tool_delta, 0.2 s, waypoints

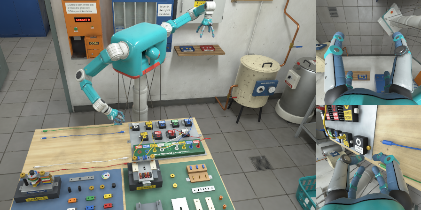R -208 1181 1363, 64 75 16, -68 46 56, 31, tips 0 -22 123, 22 0 123, 0 22 124, -22 0 123. L 413 734 1945, 0 100 0, -59 0 -81, 126, tips 0 73 123, 73 0 123, 0 -73 123, -73 0 123. Base. Camera 1267, 3 60 80, 100 -4 0

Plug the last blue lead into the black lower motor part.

R501501501500500500501t500500500i500500500m500500500r500500500 L500500500 B500500500
